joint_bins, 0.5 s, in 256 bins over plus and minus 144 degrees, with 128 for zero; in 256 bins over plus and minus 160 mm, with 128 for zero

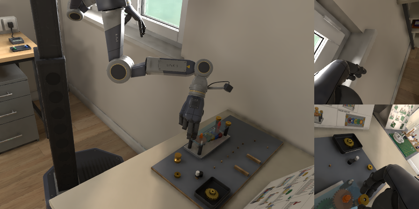R joints 60 18 -31 77 -27 -99 97, 309 -525 90, 0 0 -100, -66 -75 0, 18, tips 14 30 124, 23 63 125, 7 64 125, -9 40 61, -21 39 56. L joints -91 -39 77 137 34 -93 19, 315 177 253, -16 6 -98, -92 34 17, 96, tips 15 12 123, 21 -106 124, 4 -106 125, -13 -107 122, -28 -104 102. Torso joints 733. Base. Camera -162 -1142 671, 39 76 -53, 91 -41 8

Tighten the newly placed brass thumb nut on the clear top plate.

141 113 132 142 137 159 71 53 129 127 129 128 129 129 128 128 129 128 128 130 128 128 130 128 128 128 128 128 128 128 255 128 128 128 128 128 128 128 128 128 128 128 128 128 128 128 128 128 128 128
